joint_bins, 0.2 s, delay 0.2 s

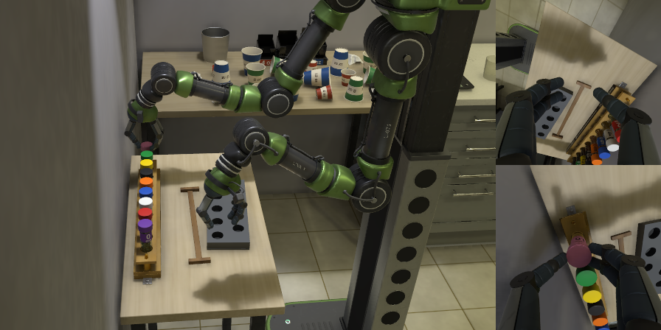R joints -4 22 88 -9 -73 -166, 650 -198 1031, -4 1 -100, -98 18 4, 28, tips 0 -23 144, 12 23 147, -12 20 146. L joints 0 -5 129 -12 -86 -164, 460 244 1072, 0 0 -100, 94 34 -1, 44, tips 0 31 145, 12 -30 147, -12 -30 146. Torso joints 771. Base. Camera 591 1386 1984, -14 -83 -54, -99 13 4

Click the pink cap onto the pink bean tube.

128 127 126 128 131 129 23 128 145 115 128 114 119 128 114 120 128 128 128 128 128 128 88 128 128 128 128 128 128 128 128 128 128 128 128 128
